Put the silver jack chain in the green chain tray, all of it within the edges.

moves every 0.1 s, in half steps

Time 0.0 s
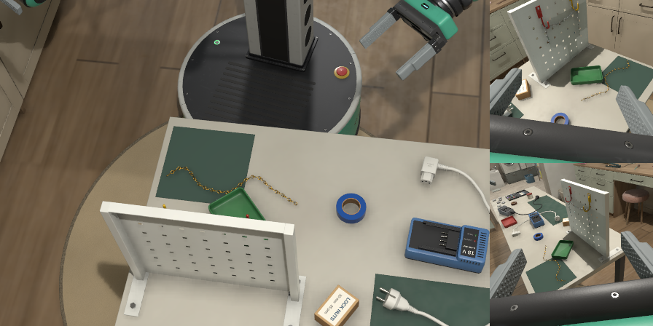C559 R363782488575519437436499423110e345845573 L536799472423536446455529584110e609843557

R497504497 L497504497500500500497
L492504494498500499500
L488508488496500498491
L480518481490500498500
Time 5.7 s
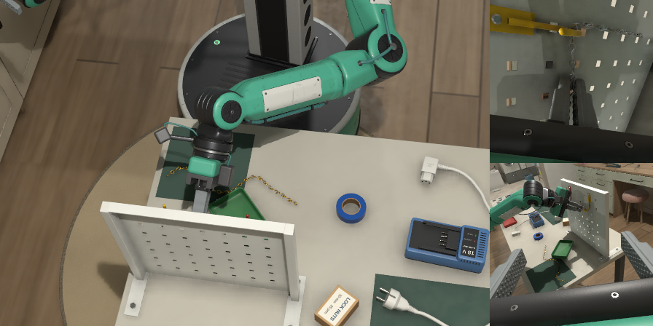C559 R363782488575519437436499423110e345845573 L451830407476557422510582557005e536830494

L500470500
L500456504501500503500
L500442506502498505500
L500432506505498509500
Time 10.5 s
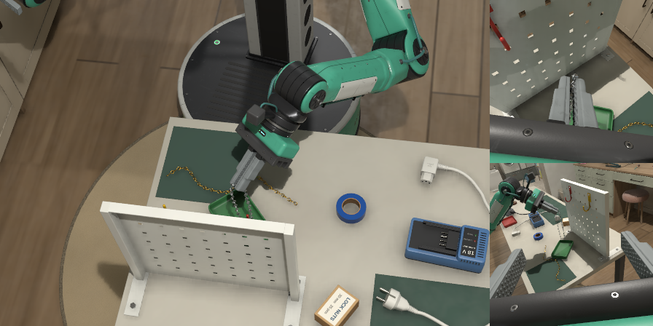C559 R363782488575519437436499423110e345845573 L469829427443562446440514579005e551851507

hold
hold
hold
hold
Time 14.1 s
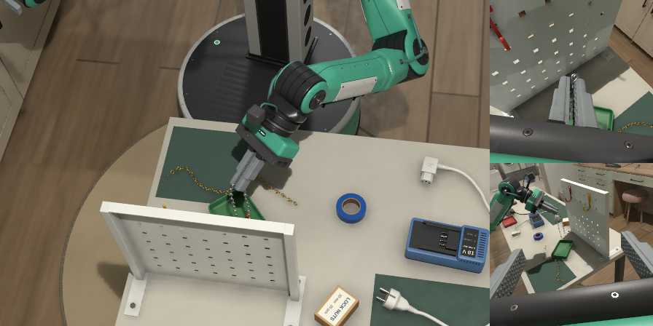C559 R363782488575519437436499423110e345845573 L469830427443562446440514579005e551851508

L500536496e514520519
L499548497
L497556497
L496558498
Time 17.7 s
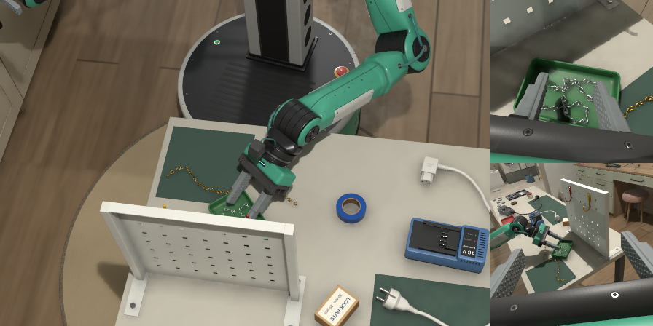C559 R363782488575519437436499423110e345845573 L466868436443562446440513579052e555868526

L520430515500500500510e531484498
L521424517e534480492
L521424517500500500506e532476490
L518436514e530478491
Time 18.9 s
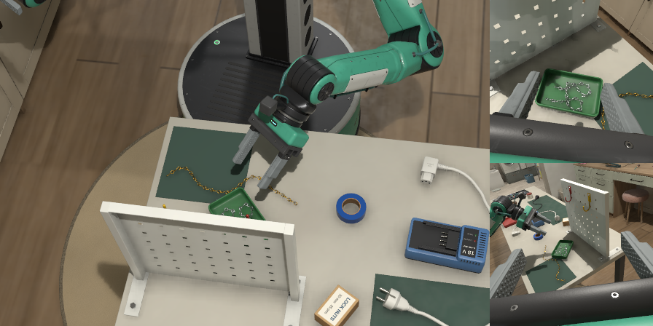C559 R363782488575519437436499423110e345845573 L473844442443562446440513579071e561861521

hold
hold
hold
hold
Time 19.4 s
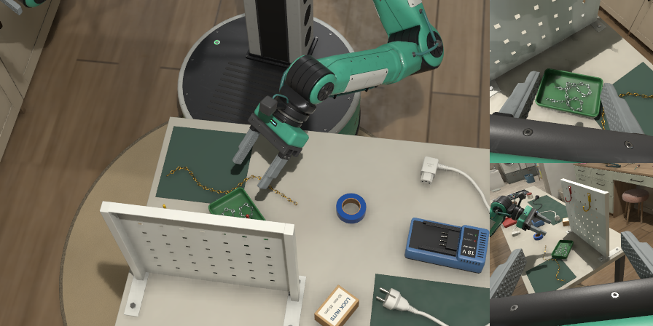C559 R363782488575519437436499423110e345845573 L473844442443562446440513579071e561861521

done
